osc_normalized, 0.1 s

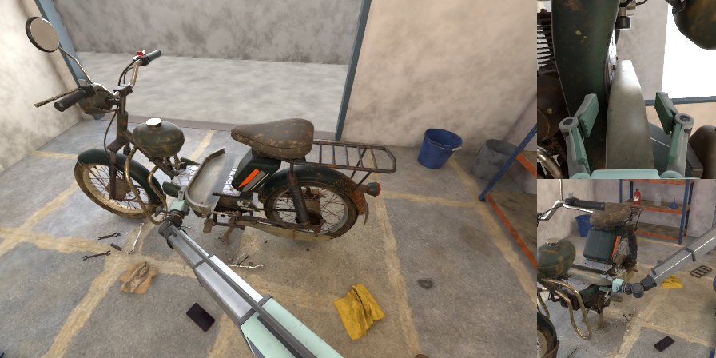R 914 637 477, 100 -3 3, -3 -1 100, 72. Base. Head 3 41. Camera 39 174 1358, 75 4 -66, 5 -100 0

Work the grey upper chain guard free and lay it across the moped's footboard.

[-0.121, 0.015, 0.000, 0.000, 0.000, 0.000, -0.50, 0.000, 0.000, 0.000, 0.000, 0.000]
